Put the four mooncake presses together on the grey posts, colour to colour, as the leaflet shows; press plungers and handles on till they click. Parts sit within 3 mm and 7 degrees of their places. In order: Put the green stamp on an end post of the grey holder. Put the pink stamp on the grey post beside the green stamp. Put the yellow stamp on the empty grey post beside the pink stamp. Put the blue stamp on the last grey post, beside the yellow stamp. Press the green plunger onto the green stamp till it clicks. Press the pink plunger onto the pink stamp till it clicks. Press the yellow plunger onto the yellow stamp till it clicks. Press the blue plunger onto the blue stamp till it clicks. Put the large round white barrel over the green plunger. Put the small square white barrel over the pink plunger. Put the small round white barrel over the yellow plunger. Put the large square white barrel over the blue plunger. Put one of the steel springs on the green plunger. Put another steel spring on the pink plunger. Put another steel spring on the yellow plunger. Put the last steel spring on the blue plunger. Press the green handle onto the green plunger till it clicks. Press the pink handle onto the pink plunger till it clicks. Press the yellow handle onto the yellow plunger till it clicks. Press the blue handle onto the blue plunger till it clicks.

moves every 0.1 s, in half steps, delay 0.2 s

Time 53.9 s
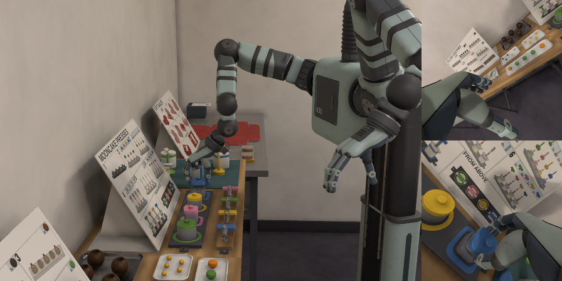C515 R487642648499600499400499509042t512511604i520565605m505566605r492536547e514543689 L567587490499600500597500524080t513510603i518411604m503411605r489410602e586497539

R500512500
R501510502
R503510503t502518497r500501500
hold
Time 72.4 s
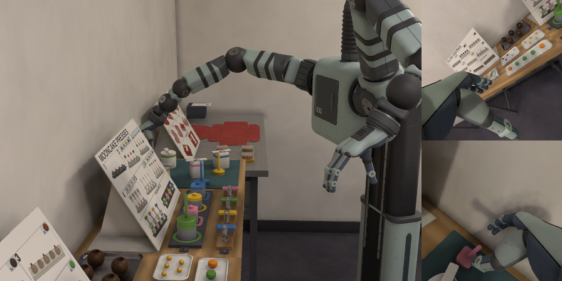C515 R435631695497597476400499510054t513506604i520572605m506573605r492534556e524552713 L567587490499600500597500524080t513510603i518411604m503411605r489410602e586497539

hold
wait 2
R503512500
R503530500499498498500
R503546500
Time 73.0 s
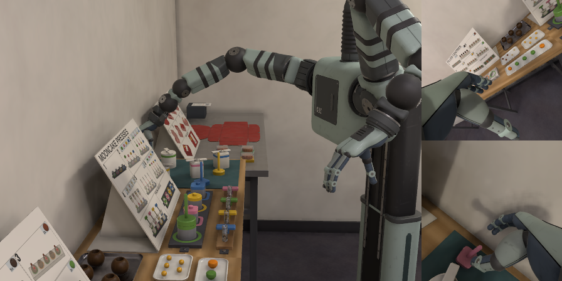C515 R435631695497597476400499510054t513506604i520572605m506573605r492534556e524552713 L567587490499600500597500524080t513510603i518411604m503411605r489410602e586497539

R503554500498498501500
R503560500498498501500
R503560500
R503554500
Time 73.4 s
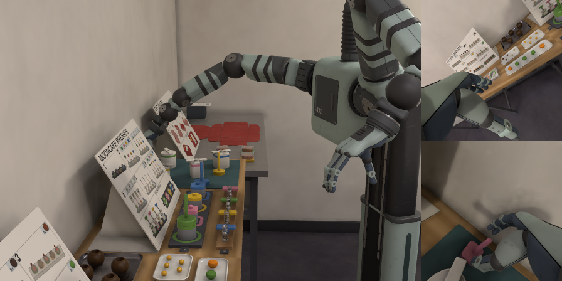C515 R435643695498597475400500508054t513506604i520572605m506573605r492534556e521559710 L567587490500600500597500524080t513510603i518411604m503411605r489410602e586497539

R503550500
R503538500
R504526499
R503510497
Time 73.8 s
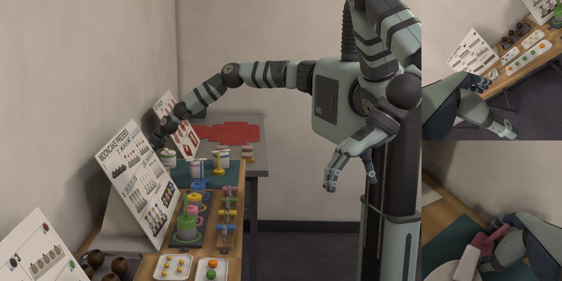C515 R435653695498597475400500508054t513506604i520572605m506573605r492534556e520567707 L567587490500600500597500524080t513510603i518411604m503411605r489410602e586497539

R504504499
Rm499500501
Rt500502500i500498500m499498501
Rt500505500i500495500m500495500
